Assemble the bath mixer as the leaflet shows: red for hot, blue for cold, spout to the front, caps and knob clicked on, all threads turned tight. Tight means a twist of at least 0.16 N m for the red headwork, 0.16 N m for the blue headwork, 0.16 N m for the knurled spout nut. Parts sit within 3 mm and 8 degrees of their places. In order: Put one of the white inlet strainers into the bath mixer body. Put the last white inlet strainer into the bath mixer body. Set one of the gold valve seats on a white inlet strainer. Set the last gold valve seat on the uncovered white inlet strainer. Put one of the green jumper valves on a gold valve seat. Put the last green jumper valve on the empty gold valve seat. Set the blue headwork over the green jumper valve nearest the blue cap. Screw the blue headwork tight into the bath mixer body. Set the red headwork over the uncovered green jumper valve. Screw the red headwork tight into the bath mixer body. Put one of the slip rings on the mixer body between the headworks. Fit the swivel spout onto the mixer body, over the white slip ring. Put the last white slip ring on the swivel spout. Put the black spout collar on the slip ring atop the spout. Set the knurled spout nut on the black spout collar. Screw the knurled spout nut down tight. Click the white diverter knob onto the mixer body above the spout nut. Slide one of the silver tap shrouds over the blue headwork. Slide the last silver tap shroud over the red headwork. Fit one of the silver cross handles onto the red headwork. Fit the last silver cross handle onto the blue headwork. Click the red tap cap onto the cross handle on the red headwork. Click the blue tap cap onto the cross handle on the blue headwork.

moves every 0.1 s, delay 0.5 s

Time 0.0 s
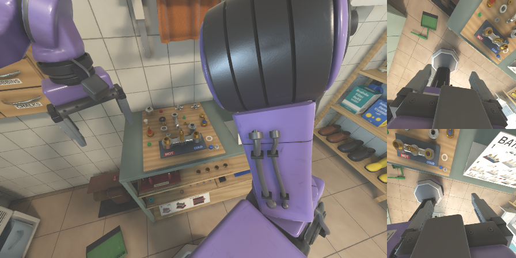C545 R543572362500600500577500564094e515512283 L450562307500600500576500564094e419525231 E460545

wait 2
L499500501501500500500
L498501503502499500500
L497501506504499500500
L495502510507498501500e497499496
L494502513509497500500e496498494
L493502517512496500500e495498493
L492502520514495499500e494498492
L492501523516494499500e492499491
L492500526518494497500e491499490
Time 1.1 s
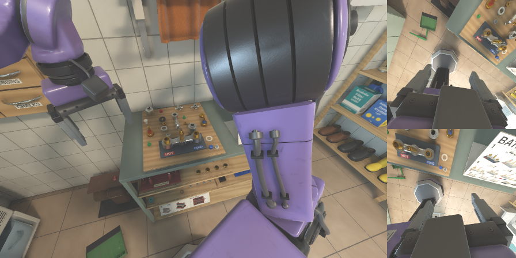C545 R543572362500600500577500564094e515512283 L449562308500600502576499565094e418525231 E460545

L494498528520493496500e490499488
L495496530523492493500e489499487
L497493532524492491500e488499485
L499490533526491488500e487500484
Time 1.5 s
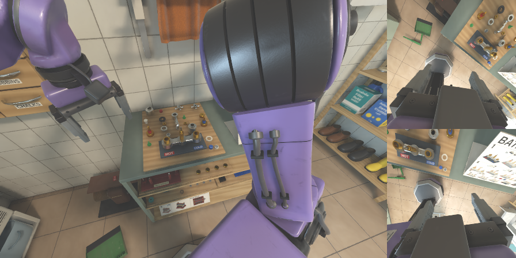C545 R543572362500600500577500564094e515512283 L447563313499599514573491567094e417524230 E460545

L502486533527491485500e486500483
L504481531529491481500e485500482
L507476529529491478500e485501480
L508470526530492474500e485501479
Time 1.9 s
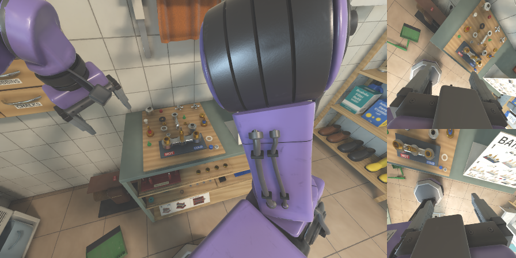C545 R543572362500600500577500564094e515512283 L445563322501594534568474569094e414524227 E460545

L510465522530492470500e485502479
L511460517530494467500e484503478
L511455512530495464500e485503478
L505447507533498468500e486502477
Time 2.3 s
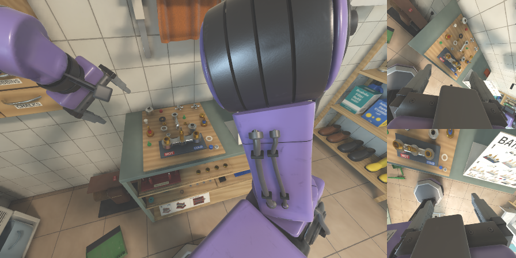C545 R543572362500600500577500564094e515512283 L445559332510581558556447564094e411524222 E460545

L498440501536500477500e489501476
L497437493537505487500e491499475
L504442482535512494500e493499475
L515454470530520499500e495498476
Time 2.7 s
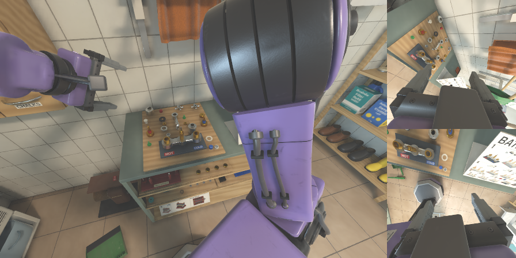C545 R543572362500600500577500564094e515512283 L448549338524554581531417547094e407524216 E460545

L526470458523528503500e496499475
L534492448513533507500e496499476
L537515440503536511500e496500476
L534536434493537516500e496500477
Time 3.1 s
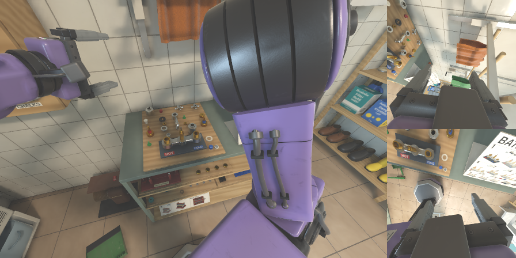C545 R543572362500600500577500564094e515512283 L448532339533516593509401514094e403525209 E460545

L526556431484535521500e497501478
L513572431476531526500e497501479
L498583432470525530500e498501480
L481588435466519534500e498501481
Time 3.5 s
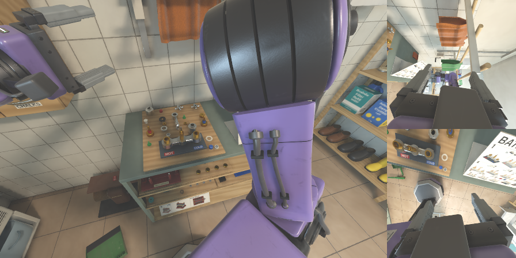C545 R543572362500600500577500564094e515512283 L455522328555495583511402487094e402524202 E460545

L466589438464512536500e499502482
L452584442464505538500e499502483
L441578445466499539500e499503484
L433568449468495539500e499503485
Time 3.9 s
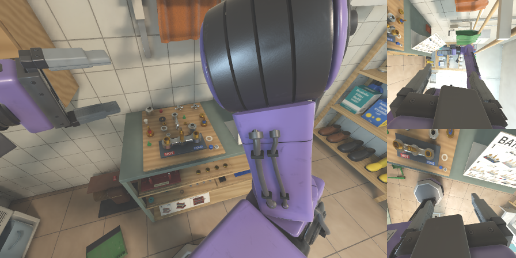C545 R543572362500600500577500564094e515512283 L463537308579518558527404494094e401525195 E460545

L430558453471491537500e499503486
L429547458475489536500e499503488
L431537462478487534500e499502489
L435528467482487532500e499502491
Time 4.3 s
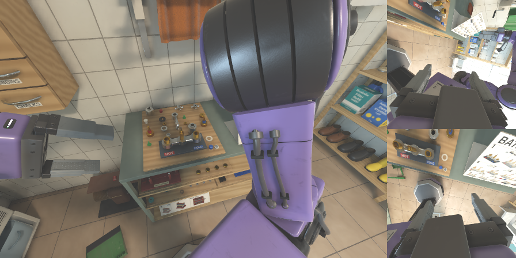C545 R543572362500600500577500564094e515512283 L454563289572561534558421520094e400525189 E460545

L440520472486487529500e499502492
L448514477489489525500e500502493
L457509481491490521500e500501495
L466505486494492516500e500501496
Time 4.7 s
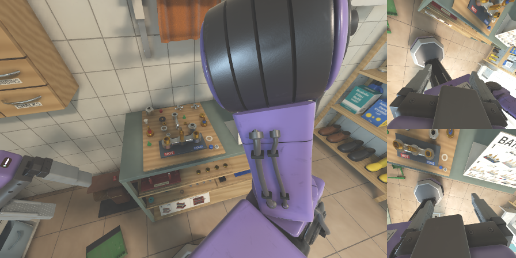C545 R543572362500600500577500564094e515512283 L437579277546587518577451542094e399527184 E460545

L476503490496494512500e500500498
L485501494
hold
L497500499
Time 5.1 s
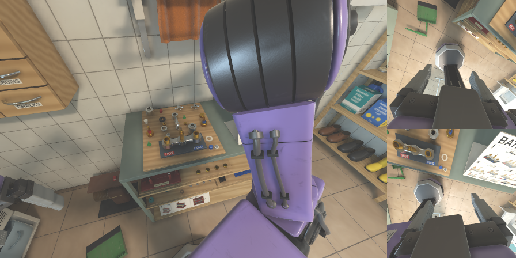C545 R543572362500600500577500564094e515512283 L417587267513599505580486559094e398528181 E460545

hold
hold
hold
R499502499499500500500
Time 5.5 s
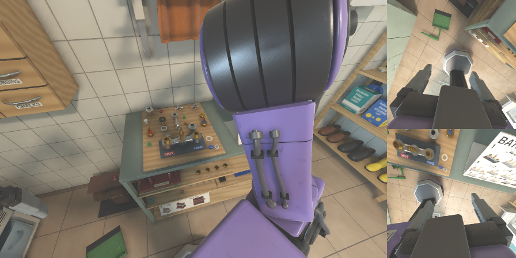C545 R543572362500600500577500564094e515512283 L410588263501600501577499564094e398528180 E460545

R497507497496502500500e503500503
R494516493492504500500e507499507
R489525489486506500500e513497512
R485534484481507500500e518496517
R480540479476508498500e523496522
R475543473473509496500e528497525
